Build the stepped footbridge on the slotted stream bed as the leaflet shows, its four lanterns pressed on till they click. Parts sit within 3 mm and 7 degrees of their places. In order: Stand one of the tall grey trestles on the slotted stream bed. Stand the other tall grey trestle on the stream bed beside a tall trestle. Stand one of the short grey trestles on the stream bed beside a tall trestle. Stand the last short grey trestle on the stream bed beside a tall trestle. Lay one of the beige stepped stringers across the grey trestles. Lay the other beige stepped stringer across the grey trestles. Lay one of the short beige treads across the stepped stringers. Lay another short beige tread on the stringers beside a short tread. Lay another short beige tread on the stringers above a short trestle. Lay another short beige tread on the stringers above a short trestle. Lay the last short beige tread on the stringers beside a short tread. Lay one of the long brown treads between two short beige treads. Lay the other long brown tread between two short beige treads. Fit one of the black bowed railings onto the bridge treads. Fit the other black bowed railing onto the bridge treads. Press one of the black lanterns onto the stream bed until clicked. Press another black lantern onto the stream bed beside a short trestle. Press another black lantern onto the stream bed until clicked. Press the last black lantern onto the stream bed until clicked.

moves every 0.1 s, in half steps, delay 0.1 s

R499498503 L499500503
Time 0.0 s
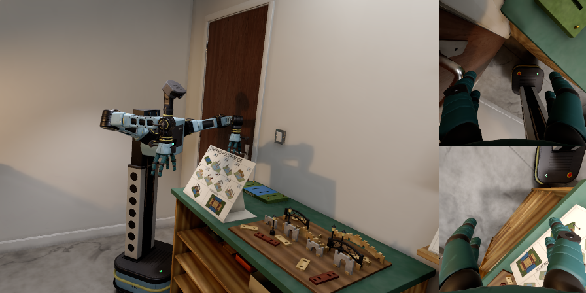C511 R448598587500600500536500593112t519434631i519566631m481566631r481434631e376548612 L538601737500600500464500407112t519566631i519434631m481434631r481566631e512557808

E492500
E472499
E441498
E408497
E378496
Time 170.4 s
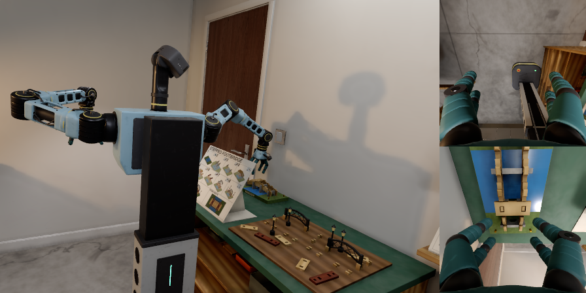C511 R570612677490599513416499445062t519461631i519539631m481538631r481462631e518525632 L354573594500600500586500551112t519566631i519434631m481434631r481566631e330530522

R518488412500502500500t500512500i500488500m500488500r500512500
R523484387t500512500i500488500m500488500r500512500
R529482369500504500500t500511500i500488500m500489500r500511500
R529482361t500503500i500495499m500495499r500505499
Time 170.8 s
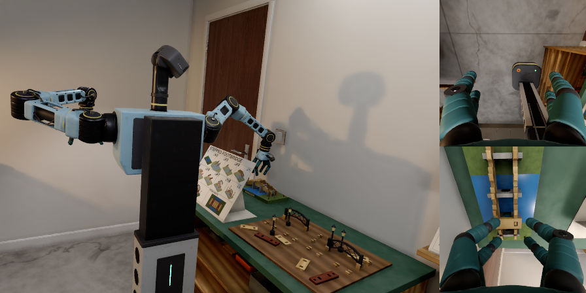C511 R574610661490599514416499446033t519476631i519525631m481524631r481476631e518517629 L354573594500600500586500551112t519566631i519434631m481434631r481566631e330530522

R530482360500504500500t500503500i500496500m500496500r500504500
R530482357t500503499i500495499m500496499r500505499
R530482357500502500500t500507498i500489497m500490497r500510497
R530482357500502500500t500501500i500498500m500498500r500502500
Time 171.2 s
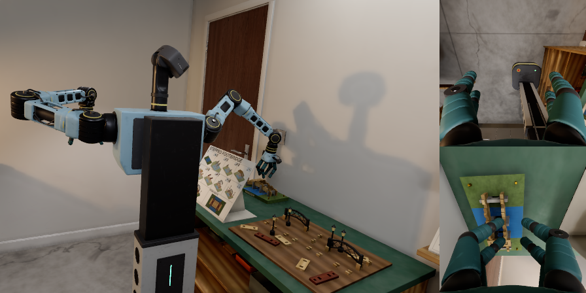C511 R579607639491599515415500447021t519481630i519519630m481518630r481482630e521510624 L354573594500600500586500551112t519566631i519434631m481434631r481566631e330530522

R530482357500504500500t500504499i500494498m500494498r500506498
R531482358t500499501i500500501m500500501r500500501
R528484359i500503501m500503501r500497501
R530484357499502502500m500504502
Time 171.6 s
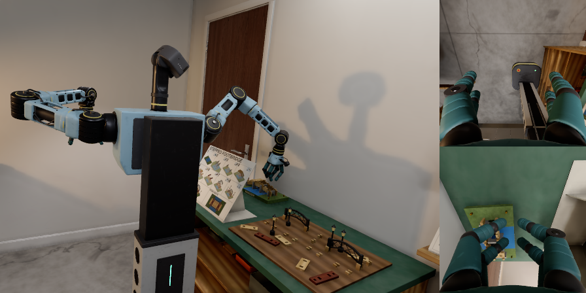C511 R584604617491598515414500449018t519482630i519516630m481516630r481485630e527507619 L354573594500600500586500551112t519566631i519434631m481434631r481566631e330530522

R528484359499504502500i500503501
R531482358
R530482360
R530482360500502500500
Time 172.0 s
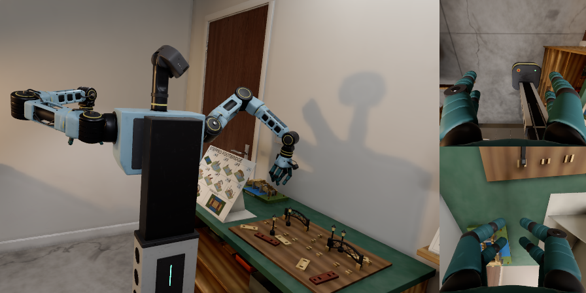C511 R589602594490598516413499450021t519482631i519519631m481519631r481482631e535509615 L354573594500600500586500551112t519566631i519434631m481434631r481566631e330530522

R530484360
R528484359500504500500e565548467
R528484359e569570468
R528484359498504499500e568590469
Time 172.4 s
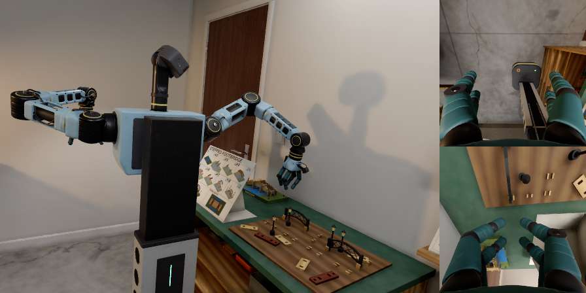C511 R594599572490598516412499452021t519482631i519519631m481519631r481481631e546516609 L354573594500600500586500551112t519566631i519434631m481434631r481566631e330530522

R530484360e573614459
R531482358500504497500
R531482358
R532484361501502498500
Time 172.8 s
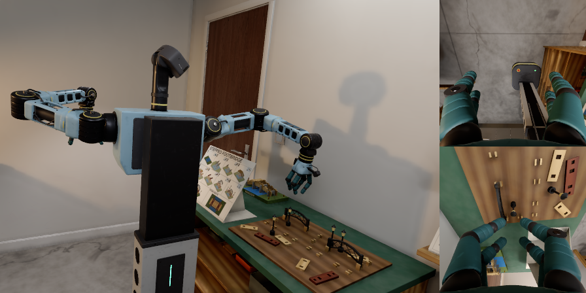C511 R599596549491598516411500454021t519481631i519519631m481519631r481481631e558536601 L354573594500600500586500551112t519566631i519434631m481434631r481566631e330530522

R529488361500502500500e546650361
R527490360e533598349
R525496361503504500500e523542350
R523506370e515506361
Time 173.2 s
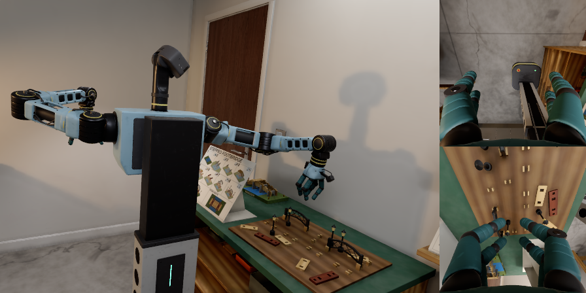C511 R604595528490598516411498454021t519481631i519519631m481519631r481481631e564556578 L354573594500600500586500551112t519566631i519434631m481434631r481566631e330530522

R519522396502504497500e506494394
R516534425e500494427
R510536458
R507532480
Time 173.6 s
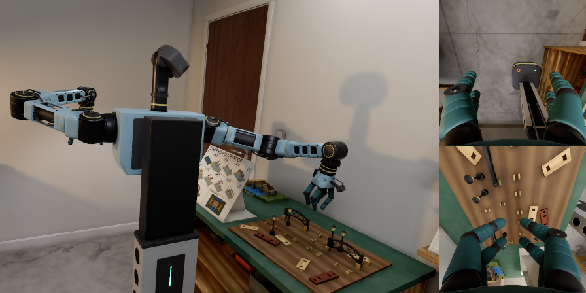C511 R606600513491598518410499455021t519481631i519519631m481519631r481481631e565556563 L354573594500600500586500551112t519566631i519434631m481434631r481566631e330530522

hold
R502510497
hold
hold
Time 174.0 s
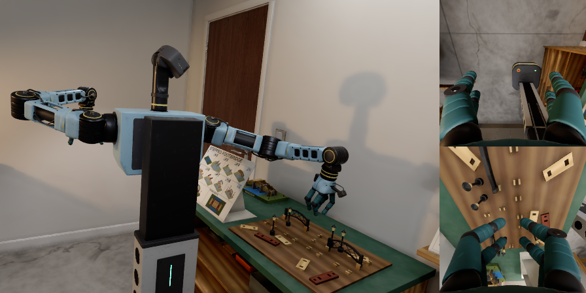C511 R607602512491598517410500456021t519481631i519519631m481519631r481481631e565556562 L354573594500600500586500551112t519566631i519434631m481434631r481566631e330530522

hold
hold
hold
hold
R499502502
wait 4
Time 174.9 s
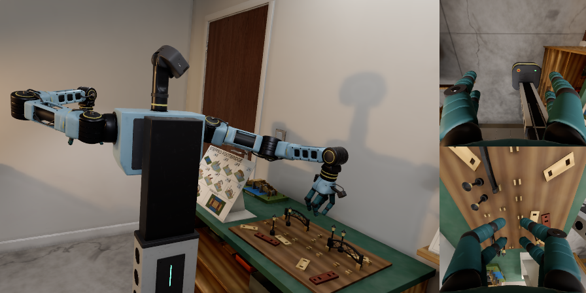C511 R607602513491598517410500456021t519481631i519519631m481519631r481481631e565556563 L354573594500600500586500551112t519566631i519434631m481434631r481566631e330530522

B503503500
B512510500
B525520500
B536529500
B542533500
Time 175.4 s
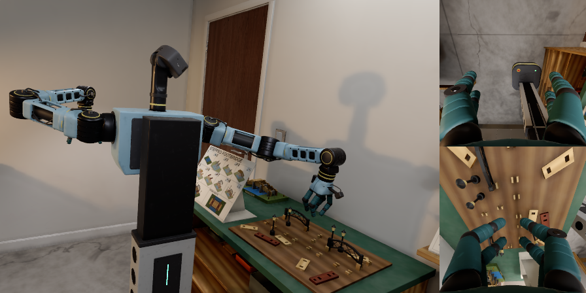C511 R601603515491598518410499456021t519481631i519519631m481519631r481481631e554556567 L348572596499600500586501551112t519566631i519434631m481434631r481566631e319530526

B542533500
R499500502 B536528500
B524520500
B510509500
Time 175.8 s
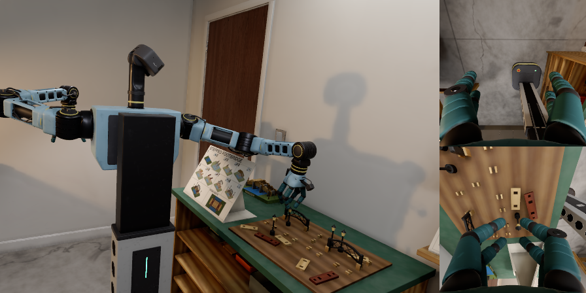C511 R577601524492598517410500456021t519481631i519519631m481519631r481481631e537556573 L324574605501600500586500551112t519566631i519434631m481434631r481566631e302530533

hold
hold
hold
R495496504
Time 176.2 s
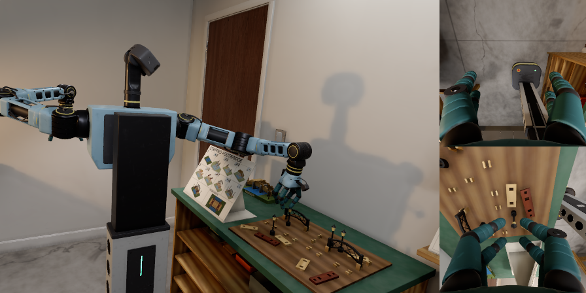C511 R579603523491598518410500456021t519481631i519519631m481519631r481481631e536556574 L326573604500600500586500551112t519566631i519434631m481434631r481566631e301530533

hold
hold
hold
hold
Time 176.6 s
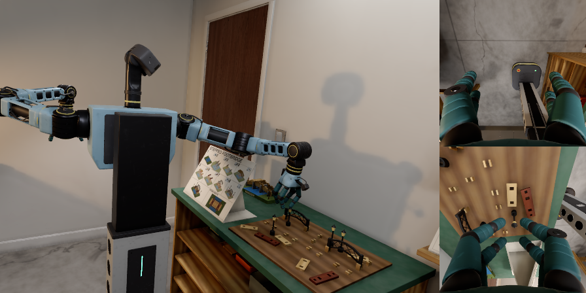C511 R578602524492598517410500456021t519481631i519519631m481519631r481481631e536556574 L325574605500600500586500551112t519566631i519434631m481434631r481566631e301530533

hold
hold
hold
R498522499
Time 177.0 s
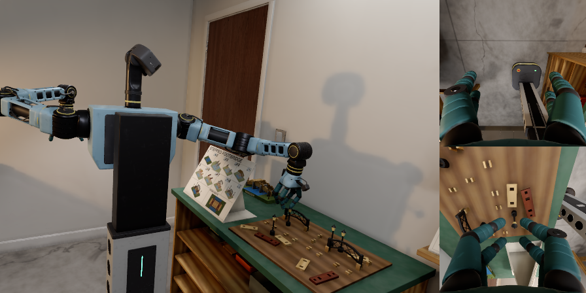C511 R578602523491598517410500456021t519481631i519519631m481519631r481481631e536556574 L325573604500600500586500551112t519566631i519434631m481434631r481566631e301530533

R500550500
R502584501
R502602501
R502602501
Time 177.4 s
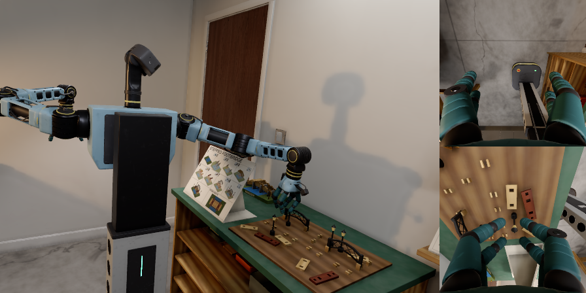C511 R578611524491598518410500456021t519481631i519519631m481519631r481481631e536559573 L325573604500600500586500551112t519566631i519434631m481434631r481566631e301530533

R500590500
R498564499
R498542499
R498522499
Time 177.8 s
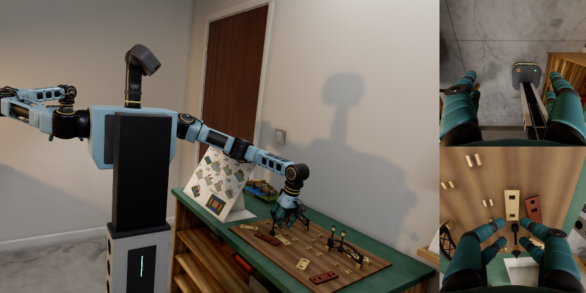C511 R579625524491598518410500456021t519481631i519519631m481519631r481481631e534563572 L325573604500600500586500551112t519566631i519434631m481434631r481566631e301530533

hold
hold
hold
hold
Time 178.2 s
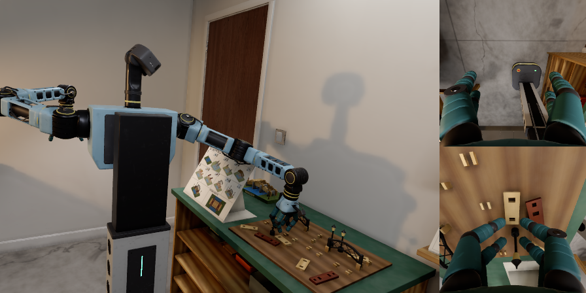C511 R579627524491598517410500456021t519481631i519519631m481519631r481481631e534564572 L325573604500600500586500551112t519566631i519434631m481434631r481566631e301530533

R500516500
R502530501498500499500
R502540501
R500540500
R500532500
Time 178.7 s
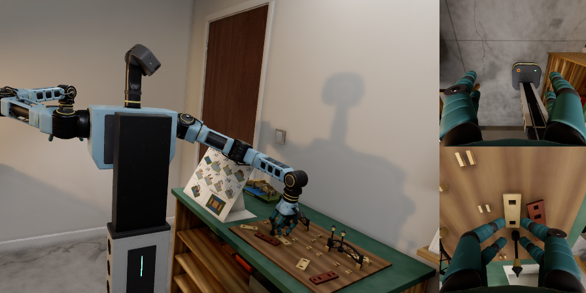C511 R579631524492598517410500456021t519481631i519519631m481519631r481481631e534565571 L325573604500600500586500551112t519566631i519434631m481434631r481566631e301530533

R498522499
R498512499
hold
hold
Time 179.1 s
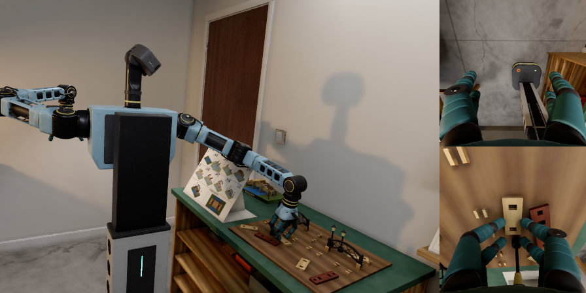C511 R579635524492598517410500456021t519481631i519519631m481519631r481481631e533566570 L325573604500600500586500551112t519566631i519434631m481434631r481566631e301530533

hold
Rt500504500i500495500m500495500r500504500
hold
Rt500504500i500495500m500495500
Rt500504500i500495500m500495500r500504500
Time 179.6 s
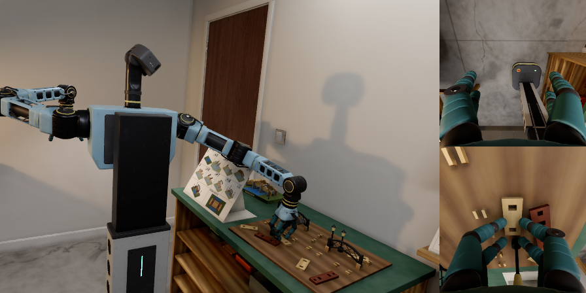C511 R579635524492598517410500456014t519485631i519515631m481515631r481485631e533566570 L325573604500600500586500551112t519566631i519434631m481434631r481566631e301530533

Rt500504500i500495500m500495500r500504500
Rt500499500i500495500m500495500r500504500
Ri500500499m500495500r500504501
Rm500495500r500504501
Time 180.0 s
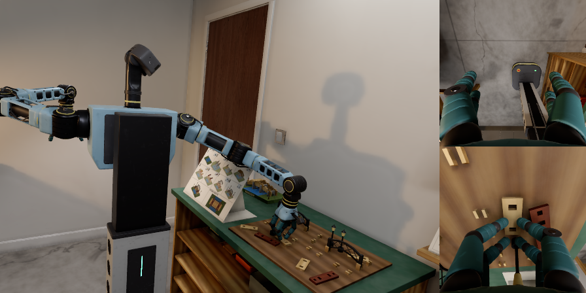C511 R579635524492598516410500456012t519485631i519513632m481510631r481488631e533566570 L325573604500600500586500551112t519566631i519434631m481434631r481566631e301530533

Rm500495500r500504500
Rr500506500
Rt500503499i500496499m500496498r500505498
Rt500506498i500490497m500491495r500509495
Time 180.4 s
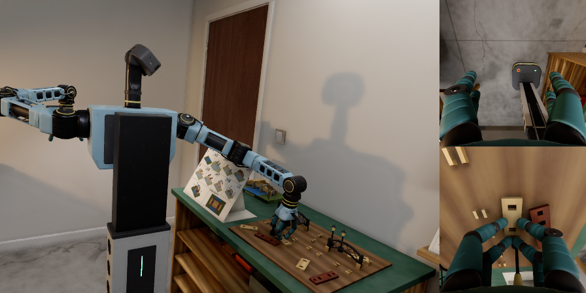C511 R579635524492598517410500456012t519485631i519513631m481505631r481493631e533566570 L325573604500600500586500551112t519566631i519434631m481434631r481566631e301530533

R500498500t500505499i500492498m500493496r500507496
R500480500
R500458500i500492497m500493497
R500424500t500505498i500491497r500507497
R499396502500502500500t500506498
